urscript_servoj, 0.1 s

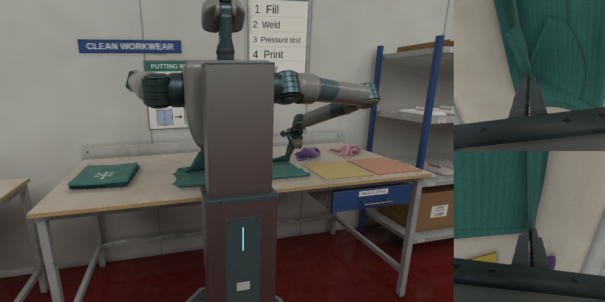R joints 64 81 -94 122 38 -47 -28, 535 -467 851, 54 -1 -84, 84 1 54, 4. L joints 96 18 -112 134 64 -81 31, 458 44 935, 31 0 -95, -95 -1 -31, 4. Torso joints 743. Base. Camera -951 202 1285, 95 -19 -24, -20 -98 -2
servoj([1.1098, 1.4191, -1.6432, 2.1282, 0.6584, -0.8288, -0.4809]) # right
rq_move(247) # right
servoj([1.6772, 0.3219, -1.9464, 2.3414, 1.1093, -1.4075, 0.5324]) # left
rq_move(247) # left
set_torso([0.743])
set_base([0.000, 0.000, 0.0000])

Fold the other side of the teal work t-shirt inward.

servoj([1.0497, 1.4421, -1.6509, 2.1581, 0.4804, -0.7794, -0.3535]) # right
rq_move(255) # right
servoj([1.6134, 0.2688, -1.9957, 2.4176, 0.9802, -1.4918, 0.6767]) # left
rq_move(255) # left
